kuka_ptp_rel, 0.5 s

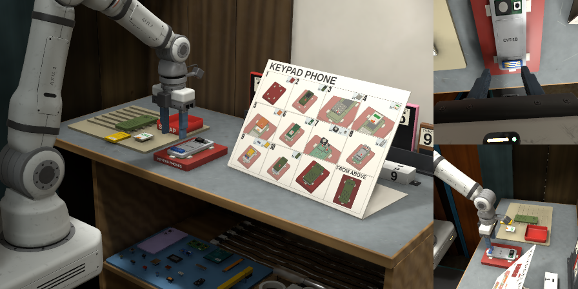R joints 2 11 116 0 53 -2, 492 -18 86, 0 0 -100, -1 -100 0, 52. Torso joints 345. Camera -701 -1145 665, 72 59 -35, 64 -77 1

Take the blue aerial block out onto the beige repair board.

PTP_REL {A1 1.71, A2 0.07, A3 -0.06, A4 0.33, A5 0.01, A6 -2.39}
